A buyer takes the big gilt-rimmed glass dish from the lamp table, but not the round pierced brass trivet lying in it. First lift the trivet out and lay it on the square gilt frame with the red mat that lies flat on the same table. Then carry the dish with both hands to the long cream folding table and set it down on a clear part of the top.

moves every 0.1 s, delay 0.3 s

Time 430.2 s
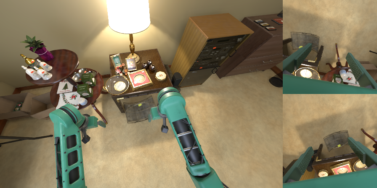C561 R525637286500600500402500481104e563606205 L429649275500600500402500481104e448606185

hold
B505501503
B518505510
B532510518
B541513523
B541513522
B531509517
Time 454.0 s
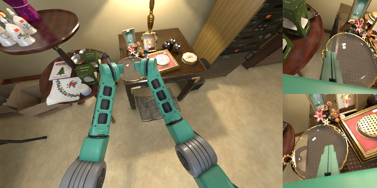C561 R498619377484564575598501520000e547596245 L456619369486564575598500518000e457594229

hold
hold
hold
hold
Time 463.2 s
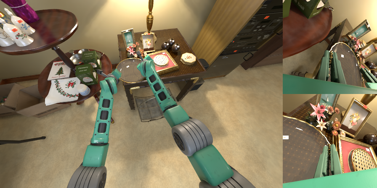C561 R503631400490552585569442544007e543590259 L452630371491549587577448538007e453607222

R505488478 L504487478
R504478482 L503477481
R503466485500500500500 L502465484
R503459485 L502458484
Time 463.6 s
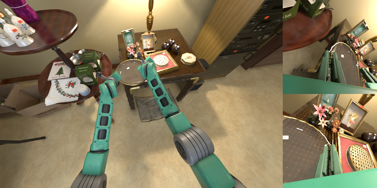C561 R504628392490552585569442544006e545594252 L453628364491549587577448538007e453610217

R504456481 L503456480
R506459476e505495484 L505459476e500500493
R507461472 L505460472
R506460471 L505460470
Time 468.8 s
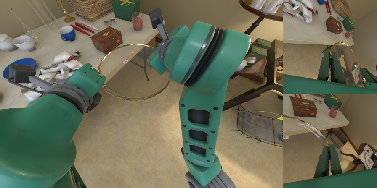C561 R514555332490552585568442544006e555594226 L463555303491549587577448538007e459600197

B476557546
B477554543
B479551540
B480548538
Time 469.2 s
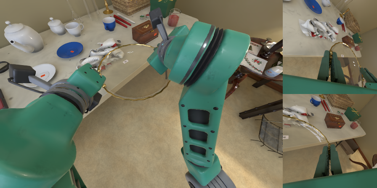C561 R514555332490552585568442544006e554594226 L463555303491549587577448538007e459600197

B482545536
B484542533
B485537530
B487533526
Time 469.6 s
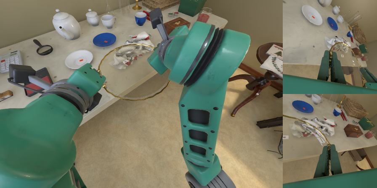C561 R514555332490552585568442544006e554594226 L463555303491549587577448538007e458600197

B488530523
B490525520
B492521517
B494516513
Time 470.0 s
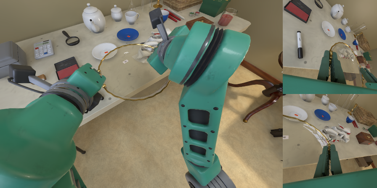C561 R514555332490552585568442544006e553594226 L463555303491549587577448538007e457600196

B496511509
B497507506
hold
hold
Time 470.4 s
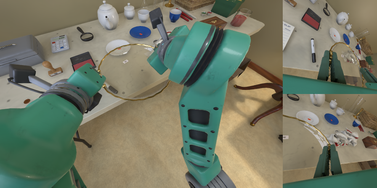C561 R514555332490552585568442544006e552594226 L463555303491549587577448538007e456600195

hold
hold
hold
R499501501500500500500e501496497 L499500501500500500500e499496496
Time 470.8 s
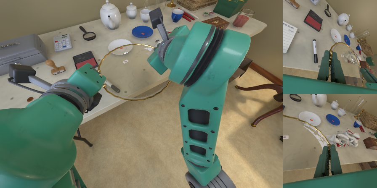C561 R514555332490552585568442544006e551594225 L463555303491549587577448538007e455600194

R498503509e502496497 L498502509e500499504
R496506519e501495500 L496506519e501504514
R494509531 L494509531
R493507537 L493508537
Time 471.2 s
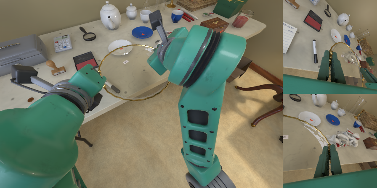C561 R514556332490552585568442544006e551595225 L463556303490549587577448538007e455601194

R491510539 L492511539
R491512538 L492513538
R493515532 L493516532
R495518526 L495519526
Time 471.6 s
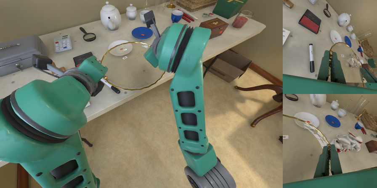C561 R512561346490552585568441544006e550592229 L461561317490550586577449538007e456602201

R496523518 L497523517
R498526510 L498526510
R499528504 L499528504
R499528501 L500528501
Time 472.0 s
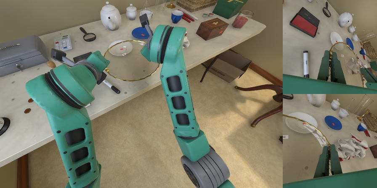C561 R509569359490552585568441544006e548591236 L458568330490549586577449538007e455602207

R500523500 L500523500
R500517500 L500517500
R500511501 L500511501
R500508501 L500508501
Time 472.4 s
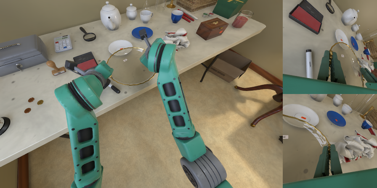C561 R508581361490552585568441544006e549596235 L458581332490549586577449538007e454607204

R500505500 L500506501
R500505500 L500506500
R499504500499500501500
hold
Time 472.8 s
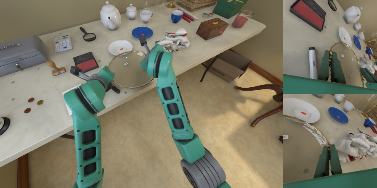C561 R509586361490552585568441544006e550599233 L458585332490549586577449538007e454610201

hold
R500501500500500501523 L500502501501500499523
Re497509505
Re497509506
hold
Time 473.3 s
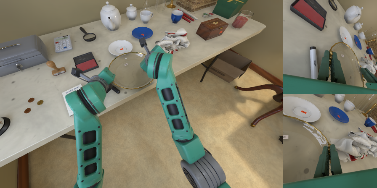C561 R508587361490552585568441544006e550600232 L457587332490549586577449538007e454610200

Re498503503
R500500500500500500500
Re499503502 Le500499499
hold
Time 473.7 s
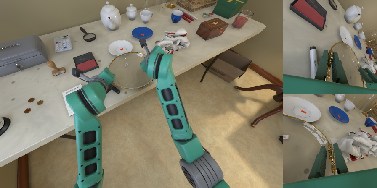C561 R508587361490552585568442544025e550601233 L457587332490549587577448538017e454610200

R498495497 L499495497
R496487491 L497486491
R495481486 L495481485
R496480482 L496479482
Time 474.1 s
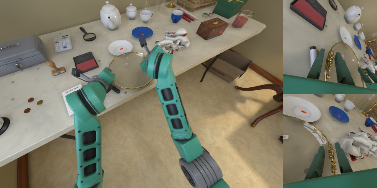C561 R508587361490552585568442544030e550602233 L457587332491549587577448538030e454610200

R501476478 L501476478
R507473472 L508472472
R513470468 L512471468
R514470467 L512471467
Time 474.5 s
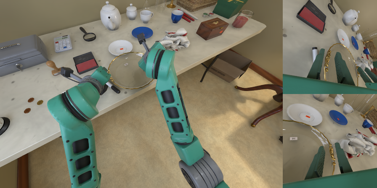C561 R507579354490552585568442544030e549600232 L456578325491548587577448537030e453609198

R511474472 L511474472499500500500
R508481480 L508480480
R505488488 L504488488
hold
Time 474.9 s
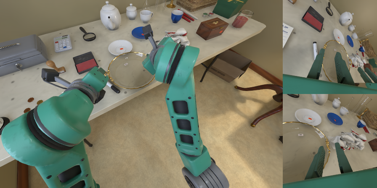C561 R511566341490552585568442544030e550599228 L460566312491548587577448537030e454607195

hold
L500500500
hold
hold
